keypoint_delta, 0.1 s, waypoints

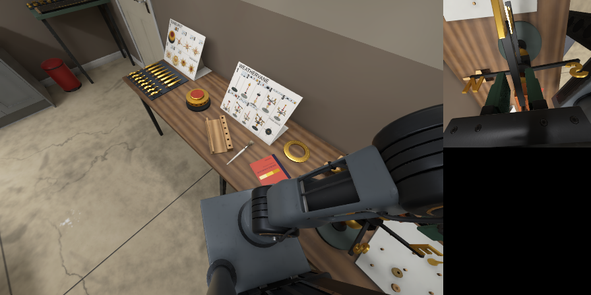R 546 466 48, 0 100 0, -73 0 -69, 26. Base. Camera 786, 0 84 54, 100 0 0

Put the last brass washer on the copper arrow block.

R504480497498501499498501499 B500500500
